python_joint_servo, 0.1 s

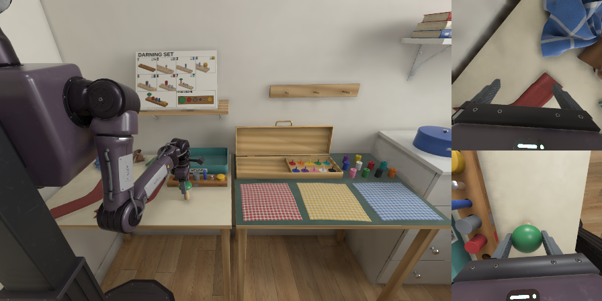R joints -23 -3 12 120 12 -97 65, 323 -303 879, 0 0 -100, -100 -1 0, 60. L joints 12 -4 15 89 -38 -101 66, 495 248 883, 0 0 -100, 67 -74 0, 110. Torso joints 845. Base. Camera -435 -520 1482, 88 3 -48, 2 -100 -2
right.servo_j([-0.393, -0.055, 0.207, 2.099, 0.214, -1.701, 1.141])
right.gripper.move(0.060)
left.servo_j([0.202, -0.073, 0.257, 1.546, -0.663, -1.762, 1.153])
left.gripper.move(0.110)
torso.move(0.845)
base.move(0.000, 0.000, 0.000)

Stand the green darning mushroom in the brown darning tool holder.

right.servo_j([-0.375, -0.021, 0.166, 2.123, 0.220, -1.750, 1.187])
right.gripper.move(0.054)
